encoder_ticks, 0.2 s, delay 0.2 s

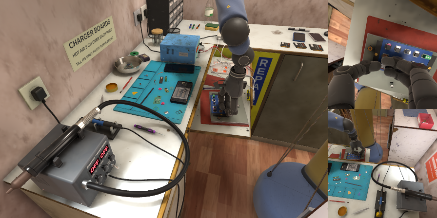R joints 77 54 -120 122 -57 -31 -104, 498 -307 790, 5 -1 -100, -25 -97 0, 3, tips 0 -15 159, 15 7 158, -15 15 160. Torso joints 852. Base. Camera 943 229 1382, -21 -72 -66, -95 31 -4
2922,2666,685,3439,1399,1700,867,3,0,-15,159,15,7,158,-15,15,160,852,0,0,2048

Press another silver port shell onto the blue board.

2924,2667,686,3444,1394,1700,871,8,0,-18,159,15,10,158,-15,18,160,852,0,0,2048
